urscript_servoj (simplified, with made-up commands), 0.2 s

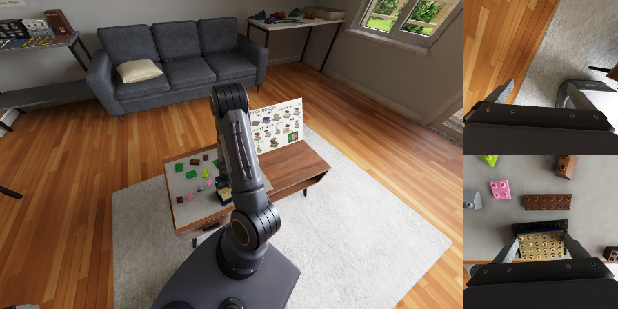R joints 12 41 -25 127 -14 5 4, 304 -341 476, 0 0 -100, -35 -94 0, 93. L joints 27 29 -5 97 -21 46 -17, 421 437 597, 0 0 -100, 0 -100 0, 110. Torso joints 227. Base. Head -49 50. Camera 23 -57 1244, 42 -48 -77, -75 -66 0
right: servoj([0.2126, 0.7110, -0.4363, 2.2100, -0.2457, 0.0886, 0.0727])
right: rq_move(41)
left: servoj([0.4679, 0.5044, -0.0796, 1.6904, -0.3671, 0.8004, -0.2964])
left: rq_move(0)
set_torso([0.227])
set_base([0.000, 0.000, 0.0000])
set_head([-0.8473, 0.8775])

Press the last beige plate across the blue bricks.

right: servoj([0.2119, 0.7118, -0.4365, 2.2094, -0.2456, 0.0896, 0.0728])
right: rq_move(27)
set_base([0.000, 0.000, 0.0002])
